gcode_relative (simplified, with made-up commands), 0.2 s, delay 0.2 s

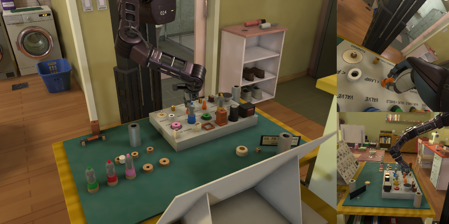R 382 -190 89, 0 0 -100, -71 70 0, 11, tips 13 27 105, 20 51 106, 5 50 105, -8 34 56, -18 33 50. Base. Camera 999 -1020 640, -58 66 -49, 76 64 -4

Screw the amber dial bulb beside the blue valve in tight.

G91 G1 X0.1 Y-0.4 Z-0.6 A-0.1 B0.1 C-22.4 S6.7
